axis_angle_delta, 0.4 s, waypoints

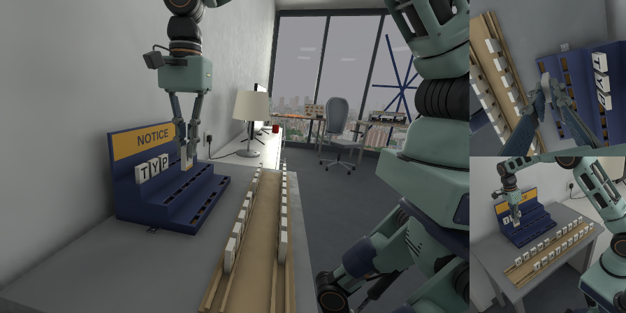R 584 121 196, -1 1 -100, 100 -2 -1, 11. Base. Camera 392 544 312, 18 -94 -28, -98 -21 6

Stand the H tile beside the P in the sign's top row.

position: 10.4 -12.5 1.1; rotation: -0.61 -0.78 -0.10 0.3; gripper: 0.0
base: 0.0 0.0 0.0
